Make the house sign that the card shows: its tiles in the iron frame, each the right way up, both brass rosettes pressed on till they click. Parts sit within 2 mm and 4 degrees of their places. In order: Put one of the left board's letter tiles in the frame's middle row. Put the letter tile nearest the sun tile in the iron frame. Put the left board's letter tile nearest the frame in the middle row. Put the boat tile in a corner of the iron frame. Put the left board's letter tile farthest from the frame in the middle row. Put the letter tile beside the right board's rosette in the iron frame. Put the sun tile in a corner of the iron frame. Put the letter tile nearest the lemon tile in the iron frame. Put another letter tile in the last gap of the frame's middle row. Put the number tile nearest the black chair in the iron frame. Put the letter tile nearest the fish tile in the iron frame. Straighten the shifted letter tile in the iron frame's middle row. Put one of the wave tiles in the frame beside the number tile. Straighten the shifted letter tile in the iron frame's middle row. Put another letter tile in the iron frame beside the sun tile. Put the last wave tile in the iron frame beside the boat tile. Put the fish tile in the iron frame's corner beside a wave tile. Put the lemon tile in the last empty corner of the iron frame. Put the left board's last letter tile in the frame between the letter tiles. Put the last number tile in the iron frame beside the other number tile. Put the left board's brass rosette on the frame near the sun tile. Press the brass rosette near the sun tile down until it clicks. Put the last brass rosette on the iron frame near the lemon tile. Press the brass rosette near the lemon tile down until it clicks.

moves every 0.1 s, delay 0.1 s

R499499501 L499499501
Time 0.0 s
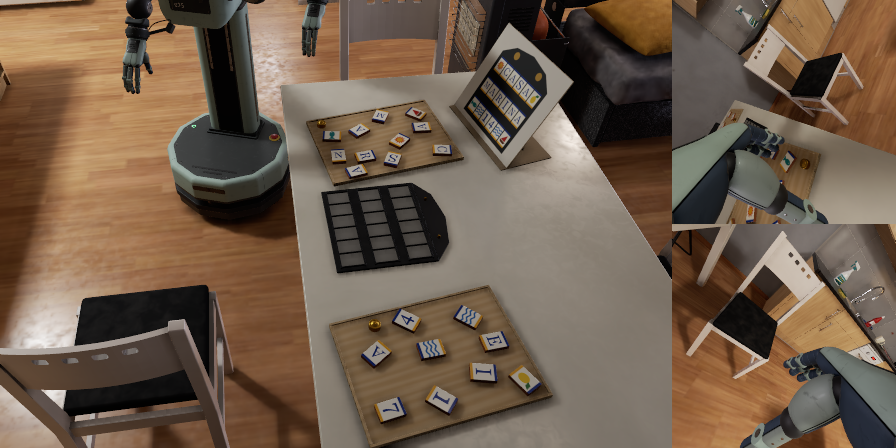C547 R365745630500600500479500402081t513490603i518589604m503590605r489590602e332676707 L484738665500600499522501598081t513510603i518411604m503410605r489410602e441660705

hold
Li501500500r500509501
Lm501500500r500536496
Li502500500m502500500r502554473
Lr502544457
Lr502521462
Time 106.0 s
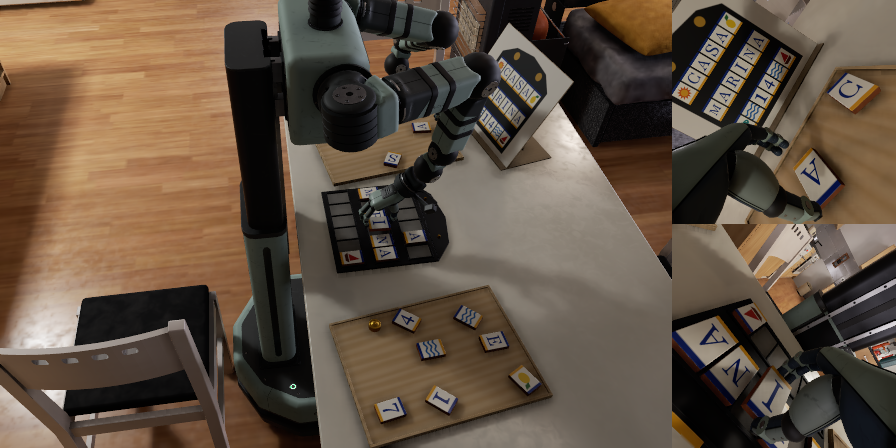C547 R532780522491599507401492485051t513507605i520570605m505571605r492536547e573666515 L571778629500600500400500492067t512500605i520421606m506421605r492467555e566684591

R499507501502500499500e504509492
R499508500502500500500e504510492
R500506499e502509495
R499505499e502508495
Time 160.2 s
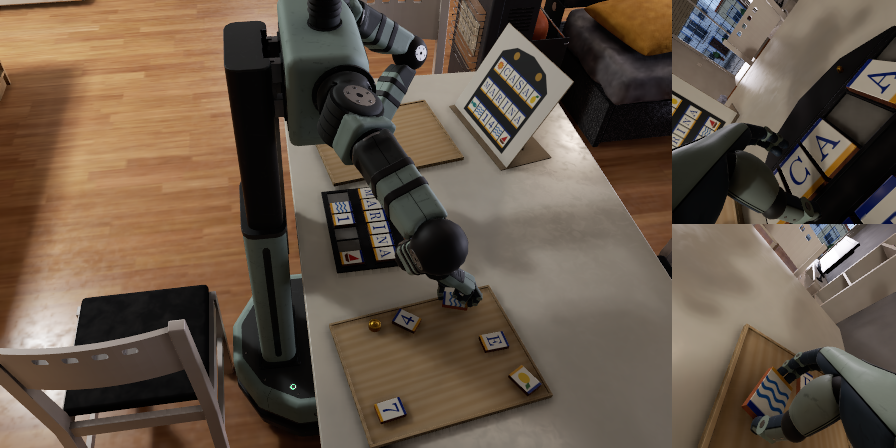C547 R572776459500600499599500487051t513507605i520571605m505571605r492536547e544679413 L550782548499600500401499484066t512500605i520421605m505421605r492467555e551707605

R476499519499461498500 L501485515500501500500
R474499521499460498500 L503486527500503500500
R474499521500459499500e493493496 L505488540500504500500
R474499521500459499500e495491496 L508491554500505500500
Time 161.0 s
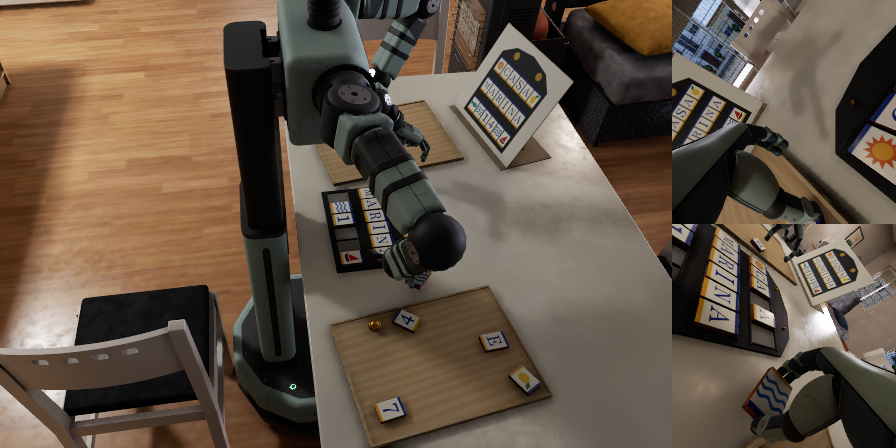C547 R552776476505600501551497586051t513507605i520571605m505571605r492536547e543674411 L556774581500600500400500495066t512500605i520421605m505421605r492467555e558679619

R474500520500459499500e532496520 L509494569500506500500
R474499521501459499500e536495524 L508494567500507501500
R474499521501459500500e540497532 L508494565500507501500
R475499520501460500500e541498538 L507494556500505500500
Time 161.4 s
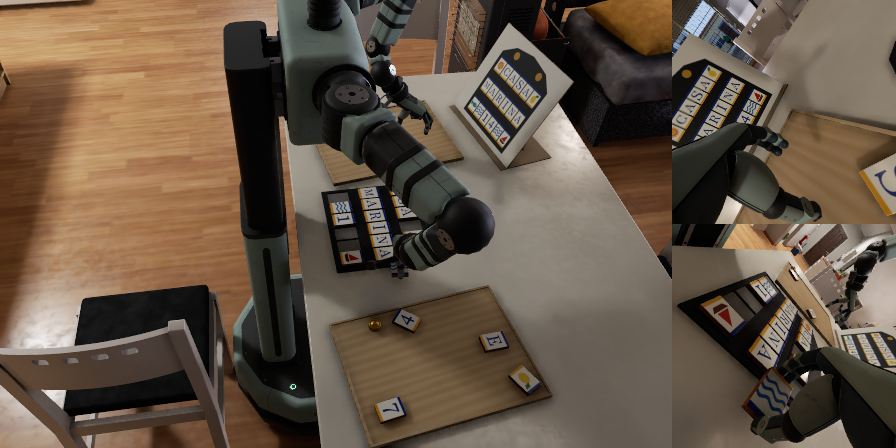C547 R541776485505600505493496600051t513507605i520571606m505571605r492536547e554673418 L561771610500600500400500506066t512500605i520421605m505421605r492467555e553664629

R475500520501460500500e541501546 L506495546500504500500
R474500520501459500500e538502550 L505496535500503500500
R474500520501459500500e535502556 L498498523500502500500
R475499520501460500500 L482501510
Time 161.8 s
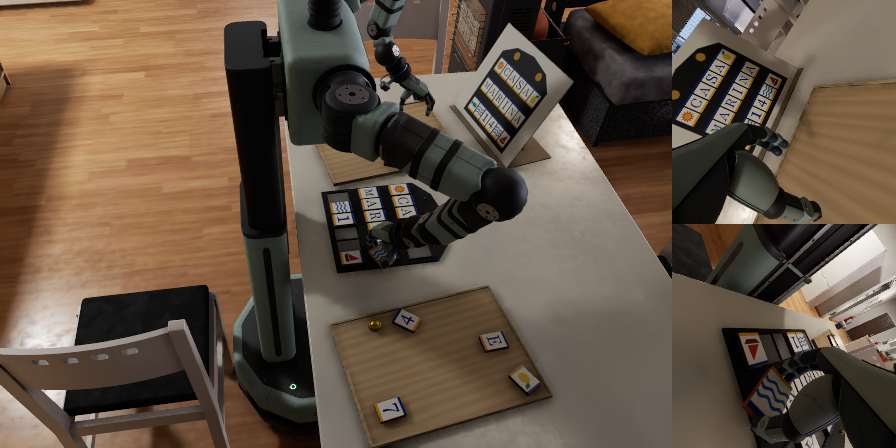C547 R531776493502600508438495578051t513507605i520571606m505571605r492536547e571673437 L564770628500600500401500511066t512500605i520421605m505421605r492467555e548657634

R475499520501460500500 L466503500
R474499521501459500500 L455504493500499499500
R475500520502461500500 L451505489500498499500
R478501517501466501500 L450505488500498500500
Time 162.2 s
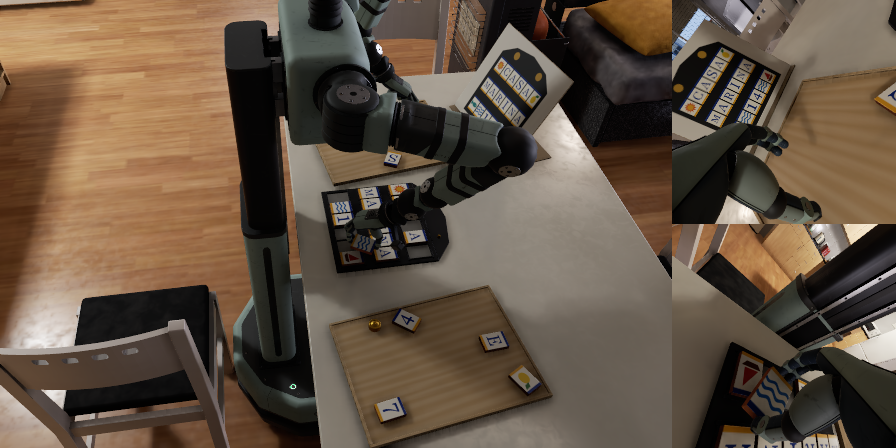C547 R521776502497600509405494530051t513507605i520571606m505571605r492536547e582674466 L550771628500600500401500511066t512500605i520421605m505421605r492467555e542662640

R482503514501471501500 L449505487500498500500e457522524
R486506510501478500500 L450505487500498500500e444518526
R490507506501484500500 L450505486500498499500e437516524
R493506504500491500500 L450505486499498499500e437516516
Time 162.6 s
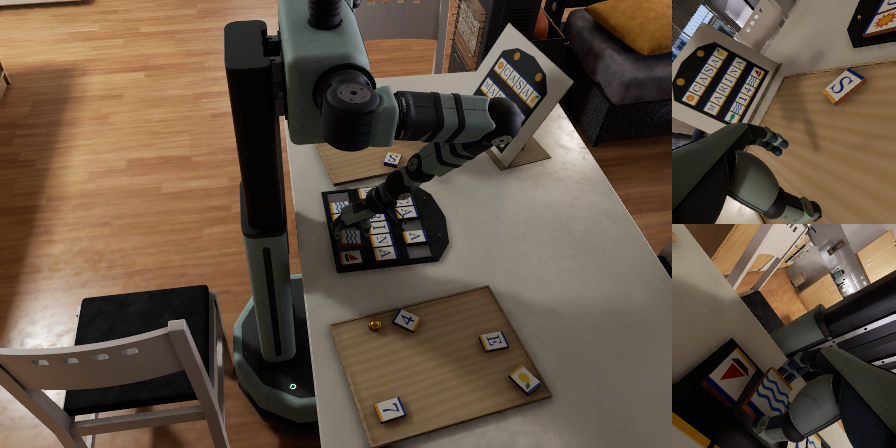C547 R514778508492599508401493491051t513507605i520571606m505571605r492536547e581677491 L528774624500600500400500507066t512500605i520421605m505421605r492467555e524671650

R496505501500495500500 L452505487e440514509
R499503500 L460505489500499500500e453512503
R500502499 L467505492500499500500
R500501499 L474505494500499500500e486516497
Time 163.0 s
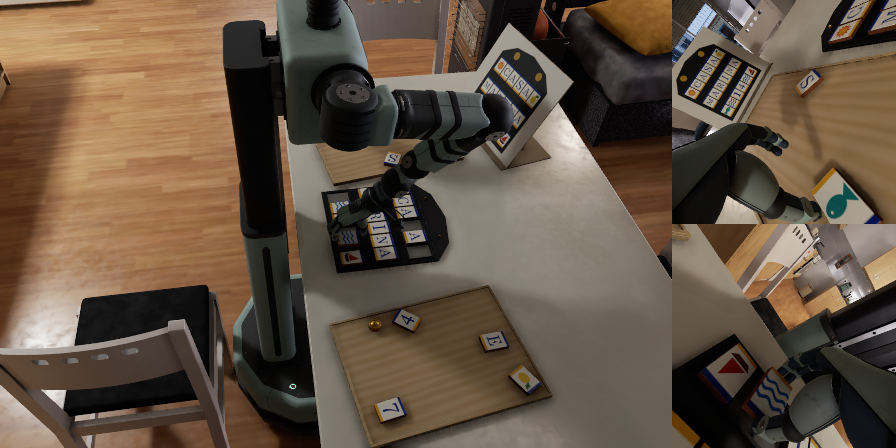C547 R512780509492599508401493485051t513507605i520571606m505571605r492536547e580679496 L510776620500600500400500505066t512500605i520421605m505421605r492467555e500677655

L480506495500499500500e492517496
L486505496e495512497
L491503497e496506498
hold
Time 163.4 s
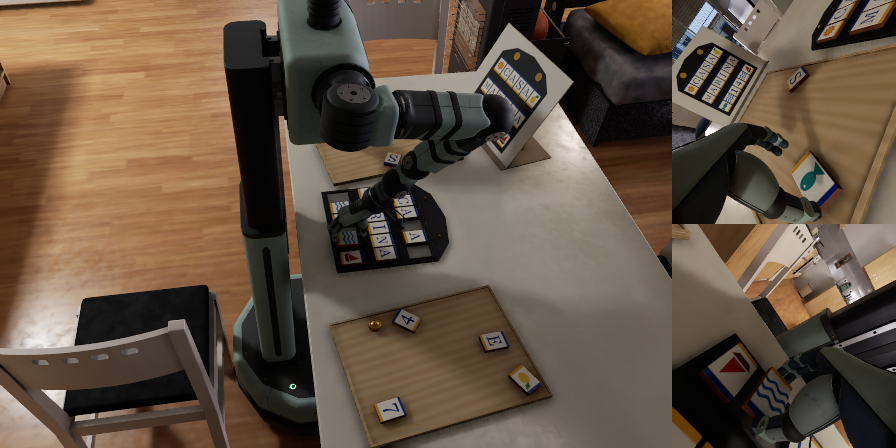C547 R513780509492599508401493485051t513507605i520571605m505571605r492536547e580679496 L503778619500600500400500504066t512500605i520421605m505421605r492467555e495683654

L498500498
hold
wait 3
R500500498 L499499498
R500500497
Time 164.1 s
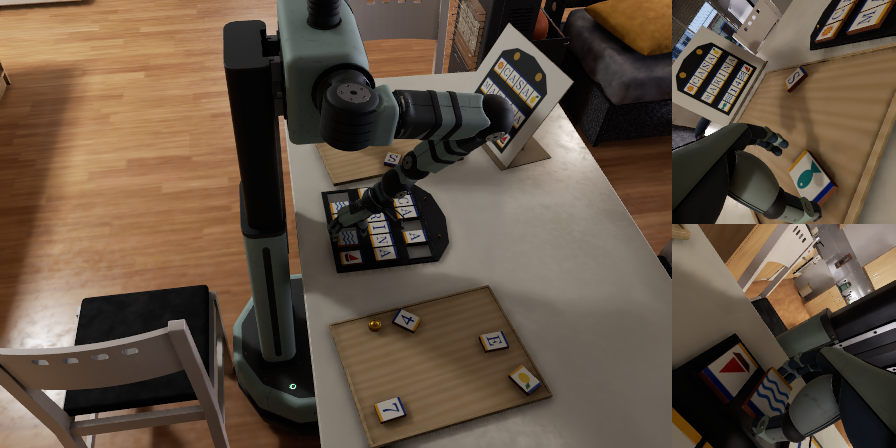C547 R513780509492599508401493485051t513507605i520571606m505571605r492536547e580679496 L502779618500600500400500504066t512500605i520421605m505421605r492467555e495683654

hold
hold
hold
R499502500498500500500 L499505501500499500500e500504499
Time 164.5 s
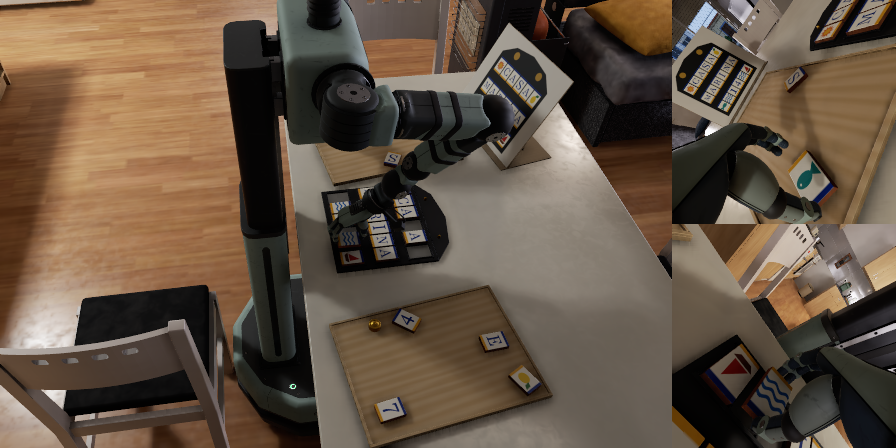C547 R513780508492599508401493485051t513507605i520571606m505571605r492536547e580679496 L502778618500600500400500504066t512500605i520421605m505421605r492467555e495684654

R499505500497500500500 L499511503e498505499
R499507499 L498513503e499508498
R500507499 L498511501t501499500i500502500m500502500e500509497
R500505499 L500508499t501497500i500503500e500506498
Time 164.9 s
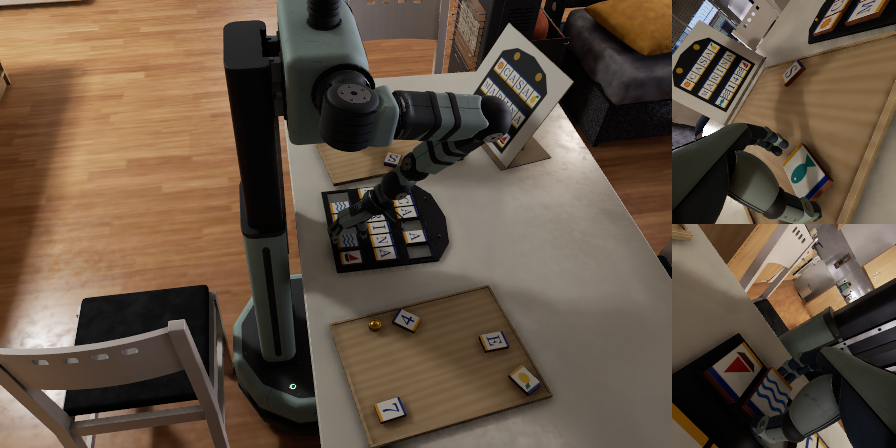C547 R513782508492600505401492485051t513507605i520571606m505571605r492536547e579680497 L502783619500600500400500503066t512500605i520421605m505421605r492467555e494686653

R500504498 L500505498t501492501i500505501m500504500r500499498e498503499
R501502498 L499502499t500498500i500503500m500502500r500499500
R502501498499500499500 Lt500496500i500505500m500505500
R501501498497500497500 Lm500505500r500500501
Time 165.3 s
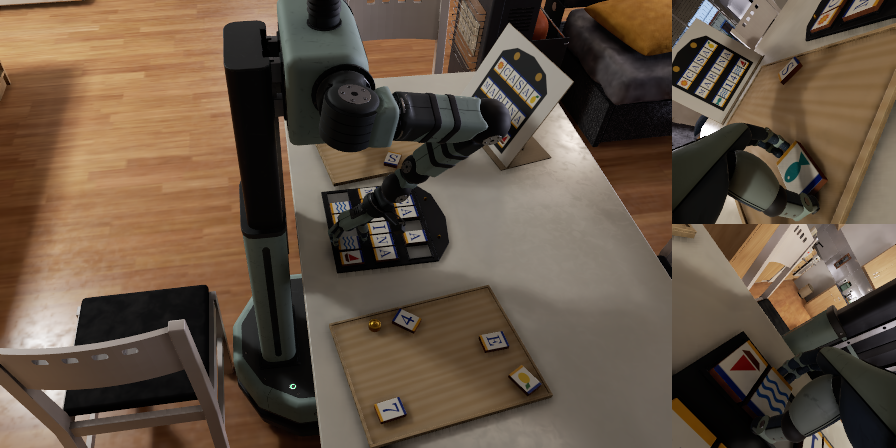C547 R513784508492600505401493485051t513507605i520571606m505571605r492536547e579682497 L502785619500600500400500503058t513496605i519426605m505424605r492466555e494688652

R499502499496500495500 Lt500497500i500505500m500505500
R498502500496500495500 Lt500501500i500501500m500502500
R498502500496500495500t502512499i500494499m499495499 Lt500495500i500502500m500502500
R498501500497500497500t501504500i500498500m500498500 Lt500489499i500505500m500504499r500500498
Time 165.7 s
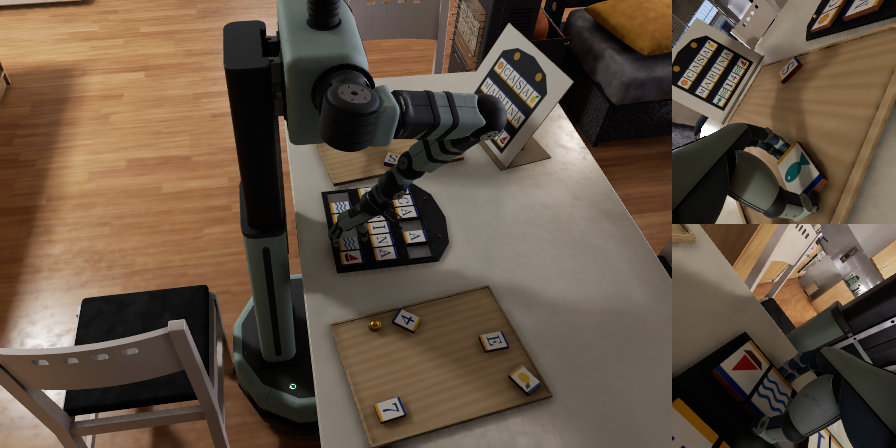C547 R513785508498600499401498485051t513507605i520571605m505571605r492536547e578682500 L502785619500600500400500503054t513495605i520429605m505428605r492466555e494688652

Rt500499500i500501500m500501500 Lt500484499i500507500m500506499
Lt500486499r500500498
Rt499500500i500501500m500501500 Lt501485499i499509500m500508499r500500498
Rt500499500i500501500m500501500 Lr500500498
Rt500497500i500503500m500503500 Lr500500498
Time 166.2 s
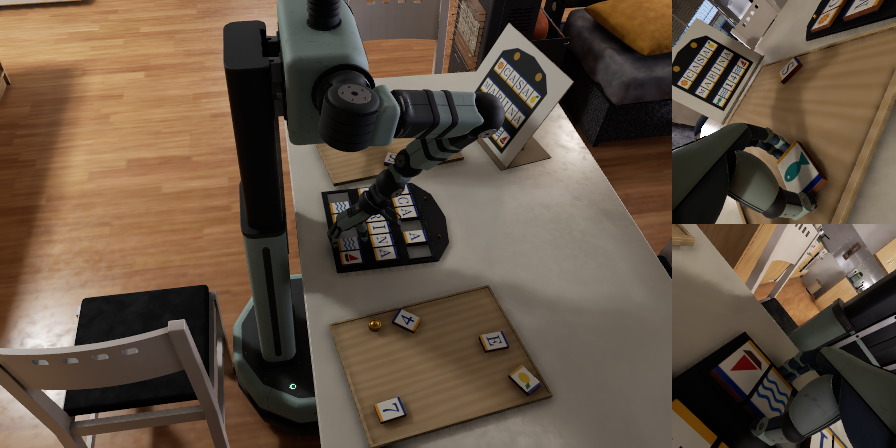C547 R513785508500600497401499485055t513505605i520573605m505573605r492536547e577682503 L502785619500600500400500503051t512493605i520429606m505429605r492466553e494688652

Rt500495500i500505500m500505500r500499503 Li500508499r500500498
Rt500496500i500504500m500504500r500499504
Rt500498500r500500505 Lr500500498
Rr500499505 L499498499
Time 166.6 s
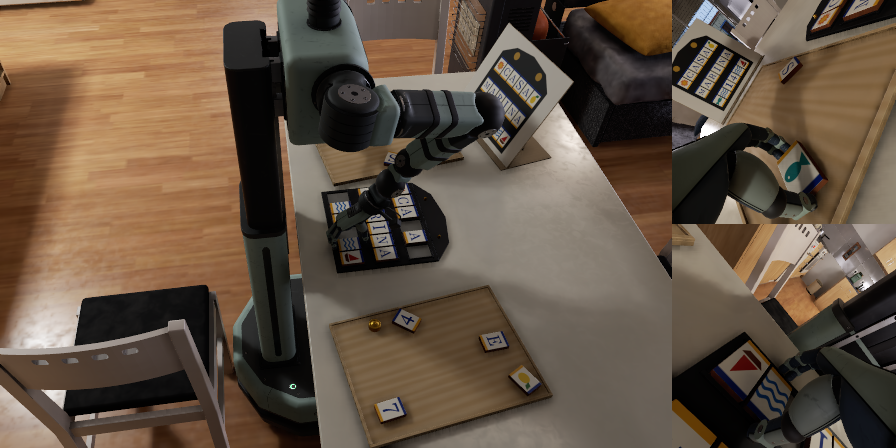C547 R513785508500600497401499485064t513501605i520577605m505577605r492535550e577682503 L502785619500600500400500503051t513493605i520430605m505429605r492466550e494688652

Rr500499504 L499493499
Rr500499503 L500487498r500499498
Rr500500502 L500484496500503500500e487480504
L499484493500507500500
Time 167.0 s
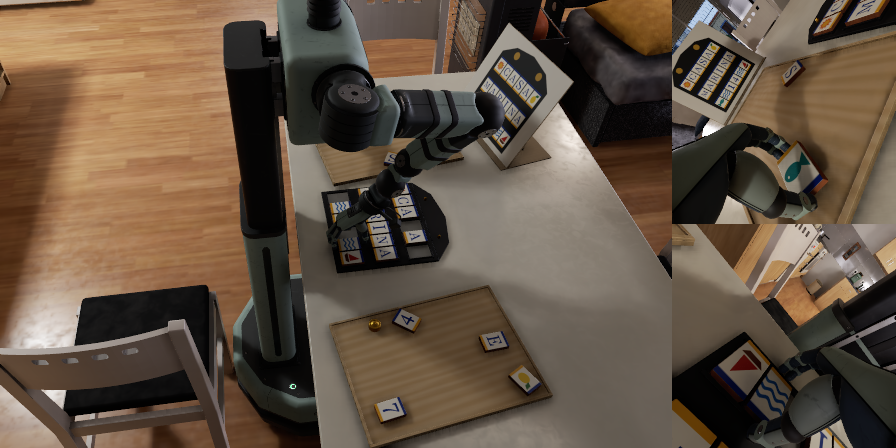C547 R513785508500600497401499485064t513501605i520577605m505577605r492534554e577682503 L502781619500600500400500503051t513493605i520430605m505429605r492465548e493685653

L499487487500515499500
R499499499t500499500i500502500m500502500 L500490481500522499500
R500494499 L501494474501530499500
R500488499500501500500 L501497469500536498500
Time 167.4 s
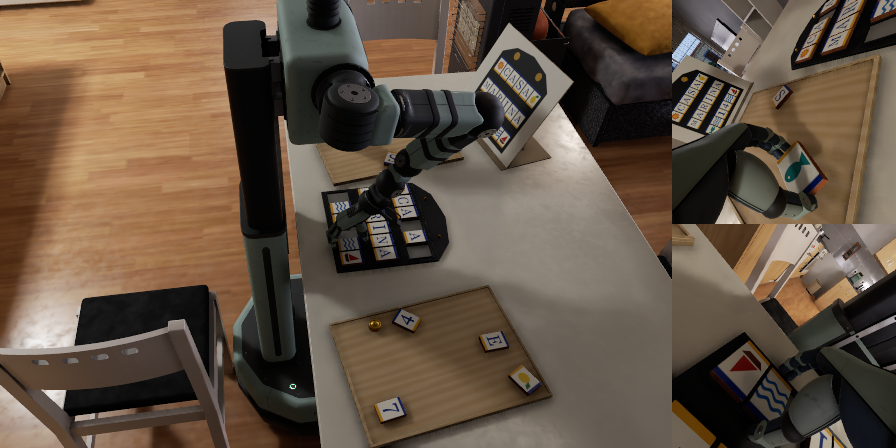C547 R513785508500600497401499485066t513500605i520578605m505578605r492534555e577682503 L502777613500600501404500528051t513493605i520430605m505429605r492465548e488676655

R502484496500504500500e507488489 L501499466500540498500
R505483493500508500500 L500499466500540498500
R511486487500515500500 L501499466500540498500
R515490483500520500500 L501499469500538499500t502484499r500499499
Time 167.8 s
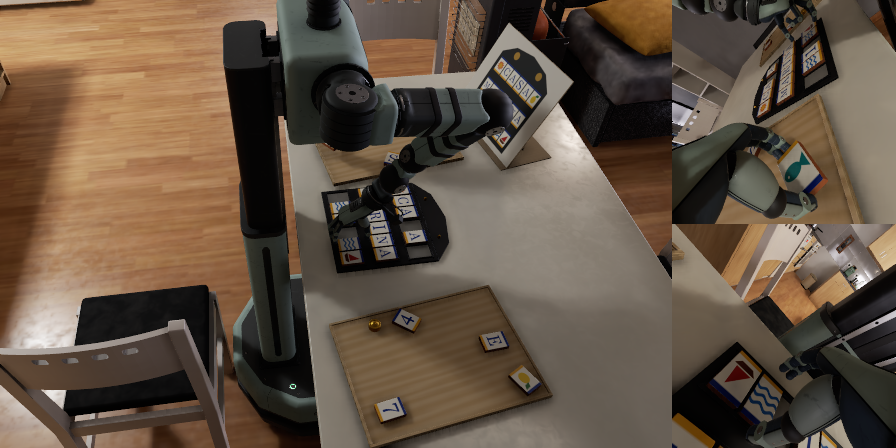C547 R515778507499600497400499493067t513500605i520579605m505579605r492534555e579677498 L503776600504600500435502576051t513493605i520430605m505429605r492465548e483670655

R513494485500518500500 L501499477500528499500
R509498489500512500500 L500499486499516500500
R506500493500509499500 L499500492499510500500
R505500493500509499500 L499500494500509500500
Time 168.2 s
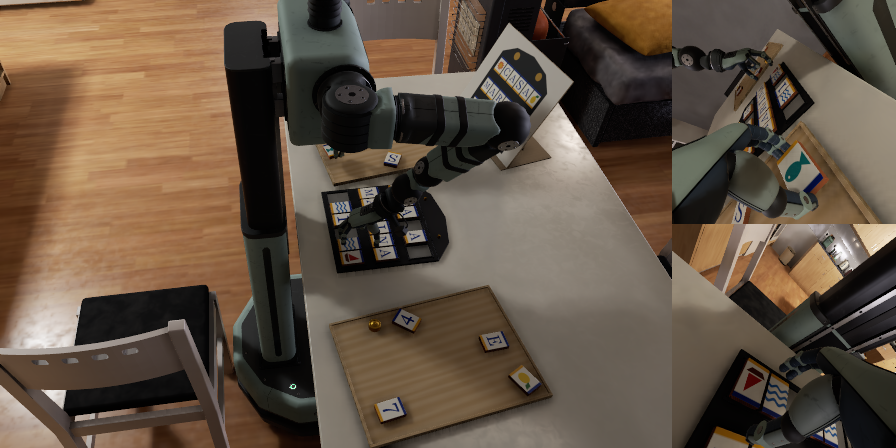C547 R520776501499600497401499516067t513500605i520579605m505579605r492534555e583673483 L504776591504600498465503594051t514493605i520430605m505429605r492464547e486672655

R505500493500509500500 L500500493500508500500
R506500492501508500500 L500500490499508500500
R507500491501508500500 L500500489499508500500e521506501
R506500492500509500500 L500499493500508499500e530502501
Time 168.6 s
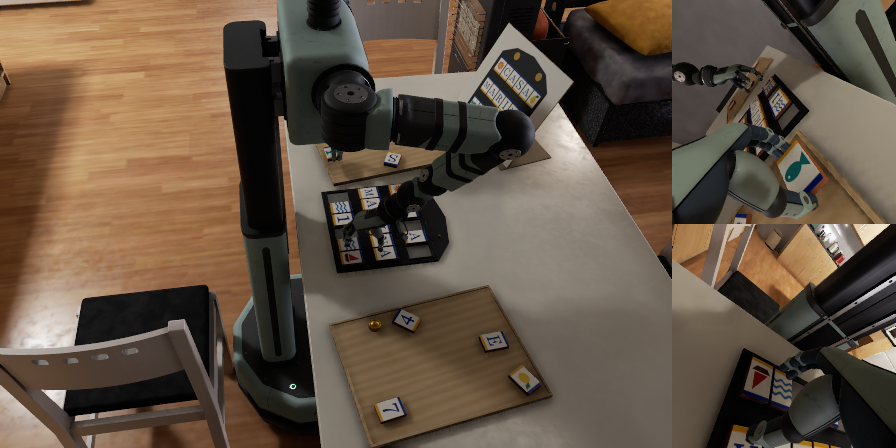C547 R522776498499600498404500529067t513500605i520579605m505579605r492534555e583672475 L503777588504600497477504597051t514493605i520430605m505429605r492464547e490673656

R506500493500509500500 L500499496501509499500e533500500
R510500488500514500500 L499500490501515500500e548505495
R518500480500525500500 L500500481500524499500e573509486
R526500471500534500500 L501499474500533499500e584511475
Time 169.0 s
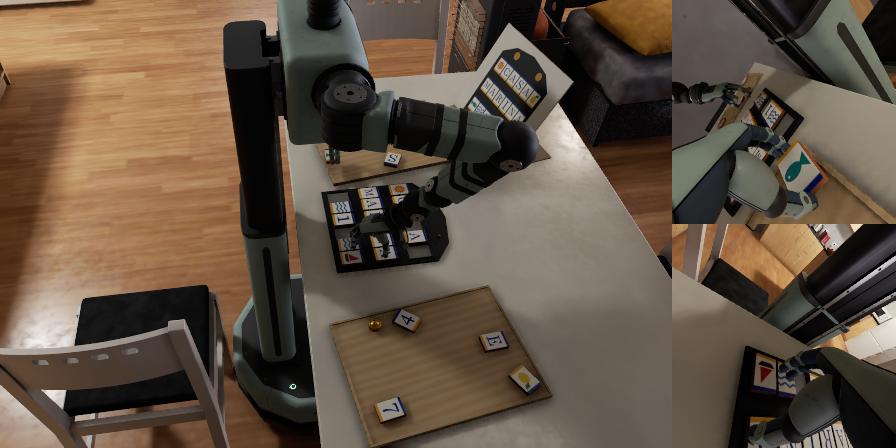C547 R526776494498600498411500546067t513500605i520579605m505579605r492534555e583671465 L504777584504600496496504600051t514493605i520430605m505429605r492464547e505674655

R529500467500538500500 L502499469500538499500
R530500466500540499500e463490429 L501499468499540500500
R529500468500541499500 L500499469498540500500
R529500468500542499500 L502500469499540500500
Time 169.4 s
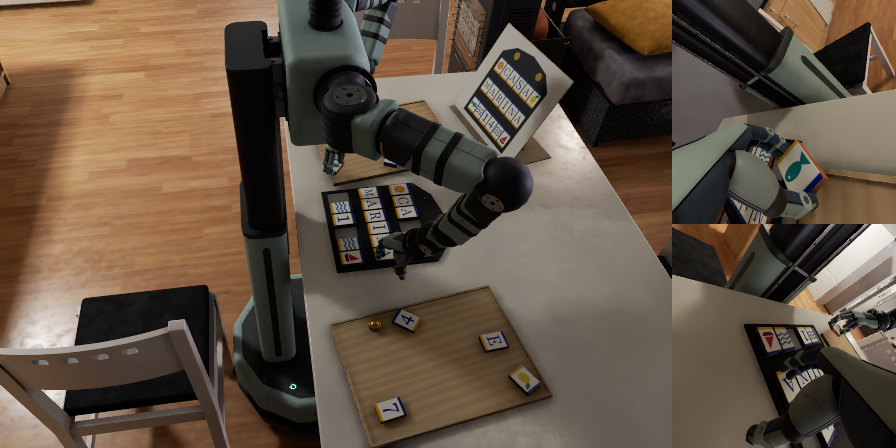C547 R539776481498600499450500587067t513500605i520579605m505579605r492534555e572667436 L505776571502600493549505587051t514493605i520430605m505429605r492464547e538679641

R530500468500541499500 L502500469499540500500
R530500467500541499500 L503500470499539500500
R530500468500541499500 L502501474499534500500
R530499468500541499500e454504474 L502503478499528500500
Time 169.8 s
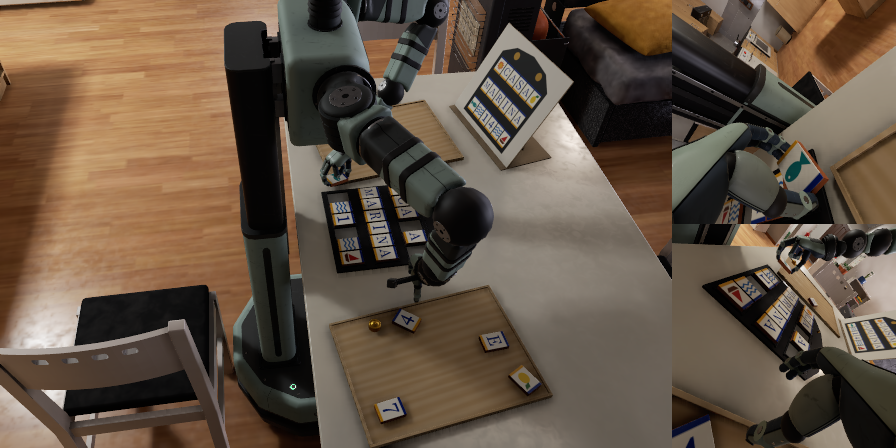C547 R552776467498600501509500600067t513500605i520579605m505579605r492534555e552664416 L505777557498600490588506546051t514493605i520430605m505429605r492464547e562680610

R530499469499541499500e457505479 L501505484499521500500
R529499469499541500500e461507484 L500506489499515500500
R530499470499541500500e477504491 L500506494500509500500
R530499469499541499500e489501496 L500504497500505500500
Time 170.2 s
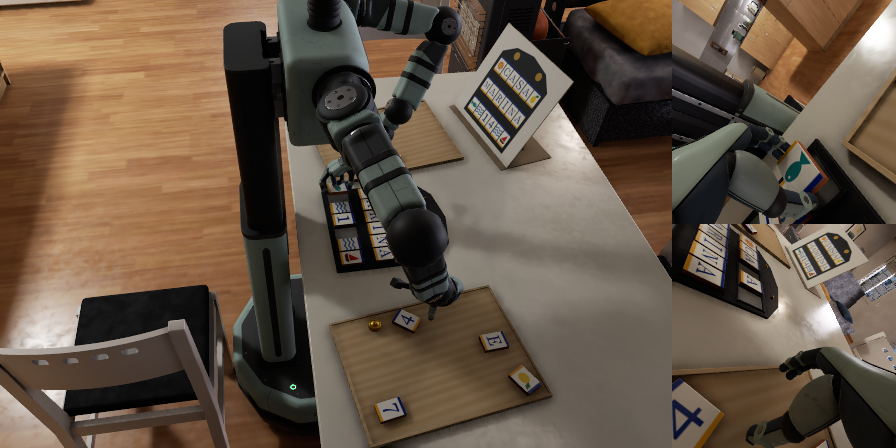C547 R565776453499600501564500577067t513500605i520579605m505579605r492534555e533666407 L505779550495599490598507519051t514493605i520430605m505429605r492464547e567680590

R530499469499541499500e496501499 L500502500
R530499468500542499500e497503500 L500501501500501500500
R530499468500542499500 L499501501
R530499468499542500500
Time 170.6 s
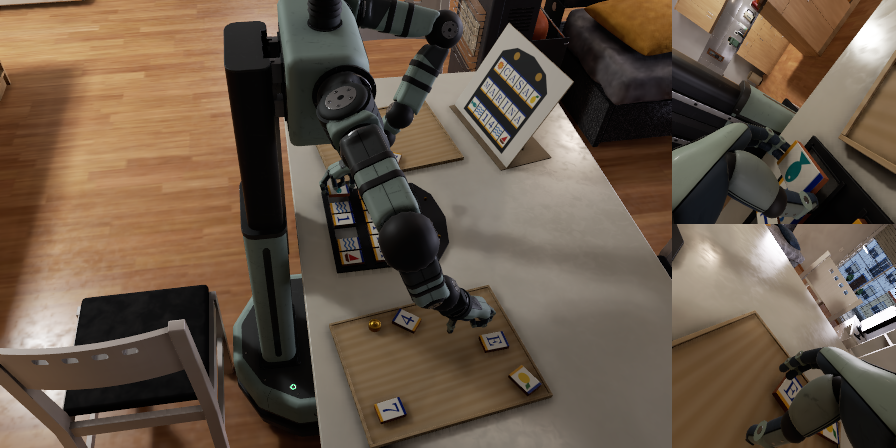C547 R578776440500600501596500527067t513500605i520579605m505579605r492534555e530667406 L506780550495599491598507516051t514493605i520430605m505429605r492464547e568681587

R530498470499541500500
R531498470499541500500
R530499470499541500500
R529499471500540500500
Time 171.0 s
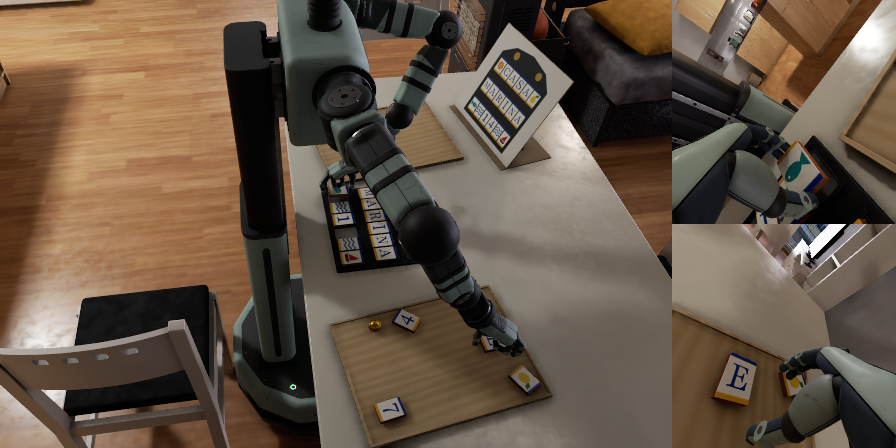C547 R591776426500600501595501467067t513500605i520579605m505579605r492534555e538667408 L506780550495599491598507516051t514493605i520430605m505429605r492464547e568681586

R525500474500535500500
R521501478499530500500
R515503484499523500500
R510503489499516500500
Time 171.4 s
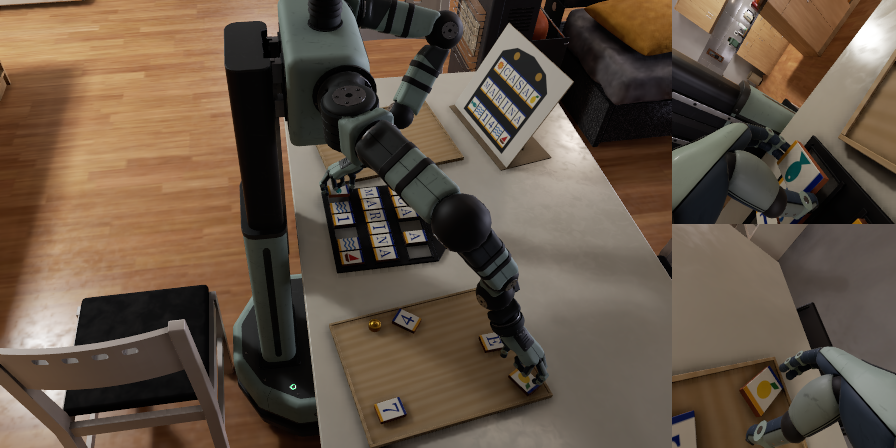C547 R601777415500600500569500427067t513500605i520579605m505579605r492534555e551667415 L506780550495599491598507516051t514493605i520430605m505429605r492464547e568681587

R505502494500510500500
R502501497500506500500
R500500499
hold
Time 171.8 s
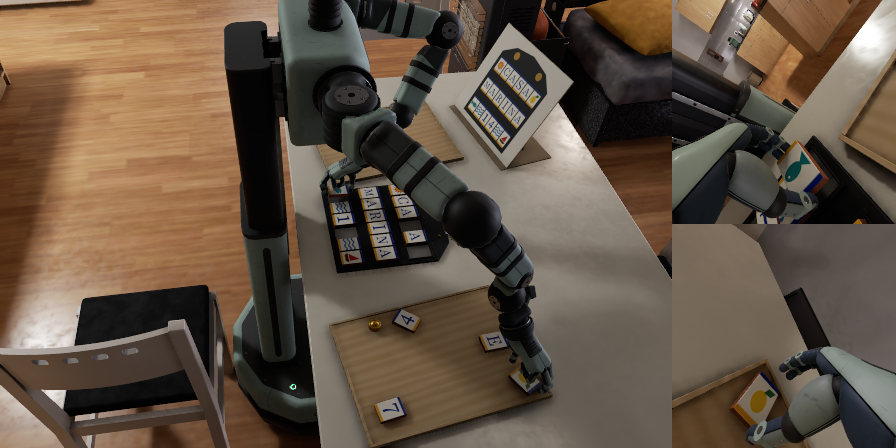C547 R604778412500600500558500419067t513500605i520579605m505579605r492534555e556670419 L506780550495599491598507516051t514493605i520430605m505429605r492464547e568681586

Lt500484499i499508500
hold
hold
hold
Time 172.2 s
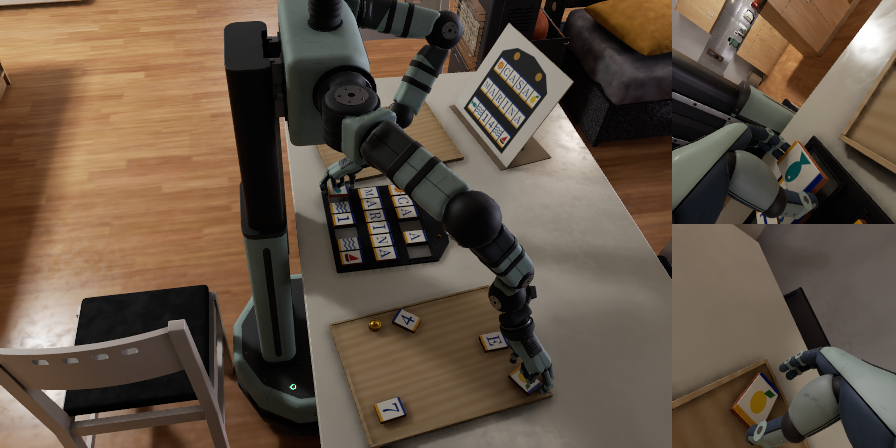C547 R604778412500600500558500419067t513500605i520579605m505579605r492534555e557670420 L506780550495599491598507516051t513493605i520429605m505429605r492464547e568681586

R499498502 L499500501
L499500502
hold
hold
hold
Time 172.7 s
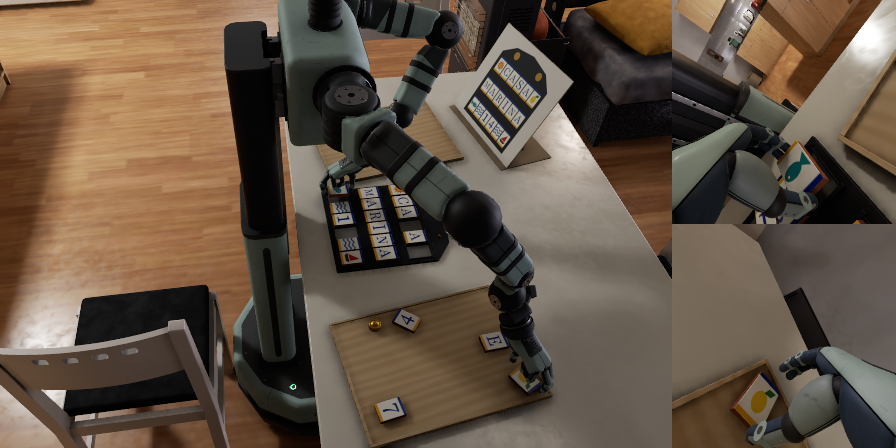C547 R604778413500600500558500419067t513500605i520579605m505579605r492534555e557670420 L506780550495599491598507516051t513493605i520429606m505429605r492464547e568681587

L499503499
L499506498500501501500
L499507498
L500506500
L499505501
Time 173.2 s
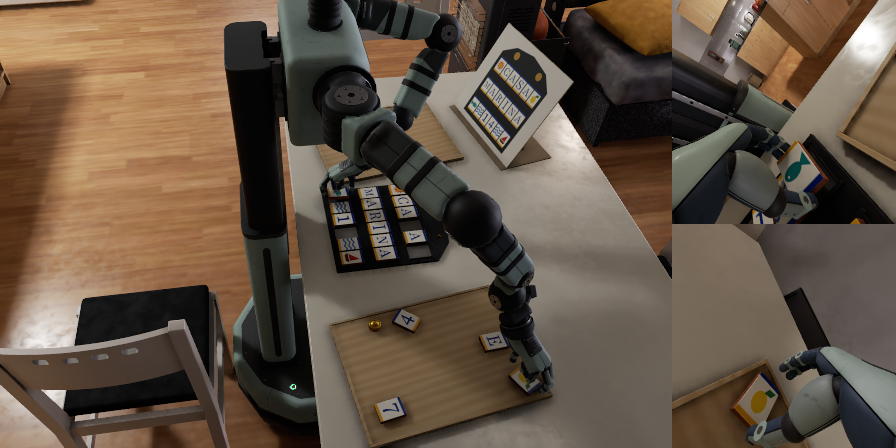C547 R604778413500600500558500419067t513500605i520579605m505579605r492534555e557670420 L506782549494599491599508515051t513493605i520429606m505429605r492464547e567683585

L499504501
L500503502
L501501503501500499500
L501501502503500498500
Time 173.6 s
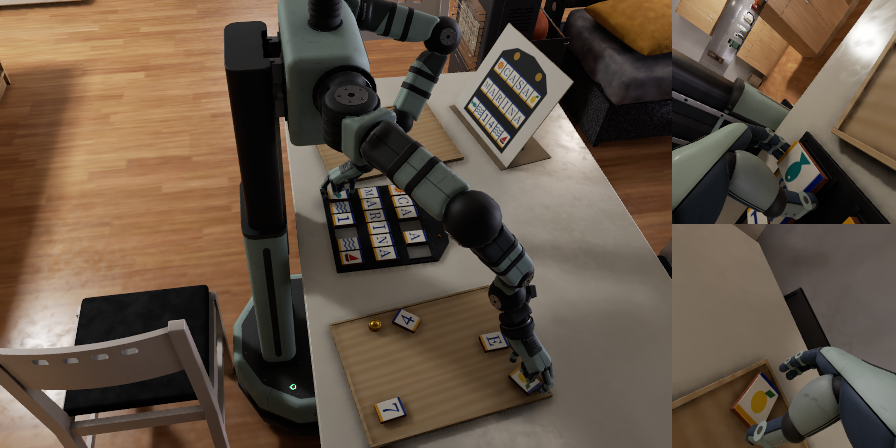C547 R604778413500600500558500419067t513500605i520579605m505579605r492534555e557670420 L506784550494599491599508515051t513493605i520429606m505429605r492464547e567684585

L500502500506500496500
L499502499507500496500
L499501499506500496500
L499501500
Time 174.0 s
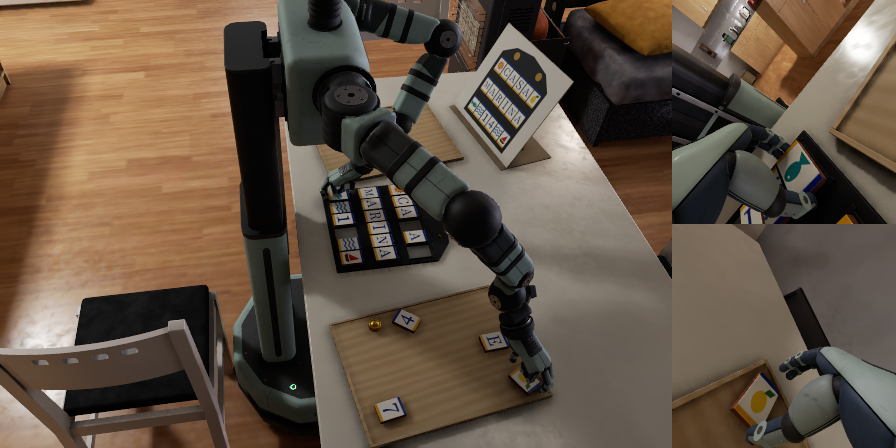C547 R604778413500600500558500419067t513500605i520579605m505579605r492534555e557670420 L506785550498600498599503516051t513493605i520429606m505429605r492464547e567684581

L499500501501500499500
hold
hold
R499505501 Lt501489499i499507499m500506499
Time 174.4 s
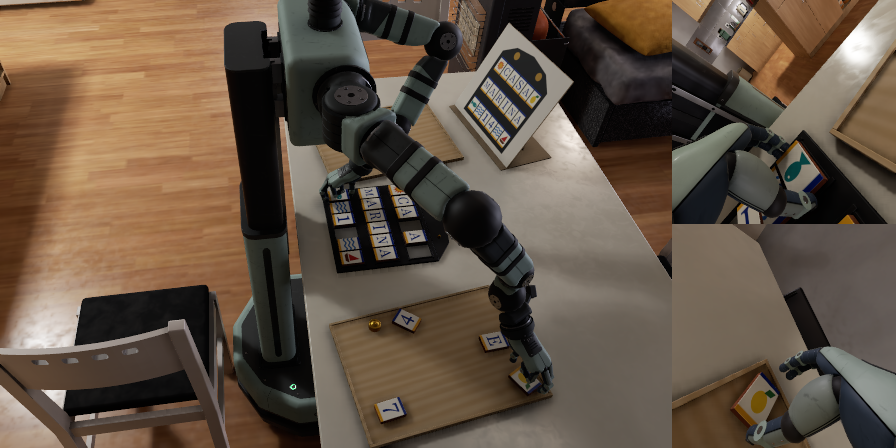C547 R604778413500600500558500419067t513500605i520579605m505579605r492534555e557670420 L506785550499600501599500516051t513493605i520429606m505429605r492464547e567684579

R499510501 Lt500496500i500502500m500502500
R499512501 Lt500501500i500499500m500499500
R499510500t500502500i500499500m500498500
R499507501m500499500 Lt500501500i500499500m500499500
